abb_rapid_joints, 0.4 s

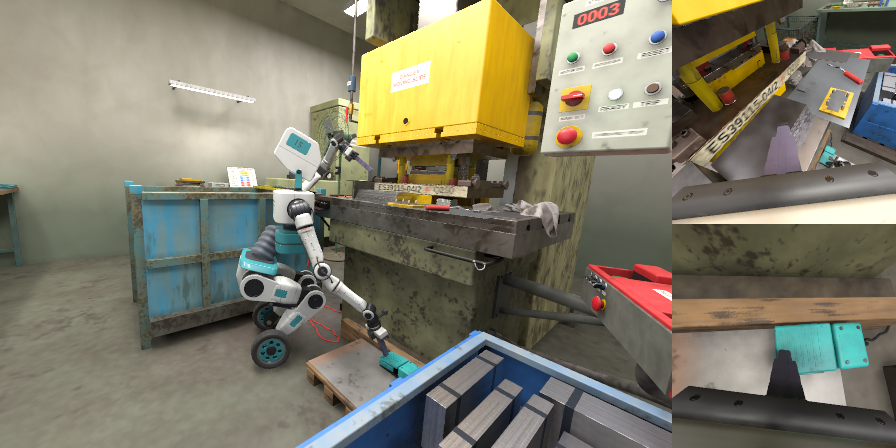R joints 16 17 7 36 -147 35 -45, 474 -426 32, 41 1 -91, 18 -98 7, 0. L joints 134 8 -69 75 90 -88 -133, 468 -83 956, 69 -39 -62, -49 -87 0, 0. Torso joints 31. Base. Camera -150 -1609 890, 27 95 -16, 96 -26 4
T_ROB_R: MoveAbsJ [16.0,17.0,7.4,36.1,-146.6,34.8,-44.9], vmax, fine, tool0;
T_ROB_R: g_MoveTo 0.0;
T_ROB_L: MoveAbsJ [134.1,8.0,-69.1,75.2,90.0,-87.8,-132.8], vmax, fine, tool0;
T_ROB_L: g_MoveTo 0.0;
Set_torso [30.6];
Set_base [0.0,0.0,0.0];

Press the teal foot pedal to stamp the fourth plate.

T_ROB_R: MoveAbsJ [4.4,18.1,10.3,63.1,-152.5,50.8,-34.9], vmax, fine, tool0;
T_ROB_L: MoveAbsJ [134.2,7.9,-69.1,75.0,90.0,-87.9,-132.9], vmax, fine, tool0;
Set_base [0.1,0.0,0.0];
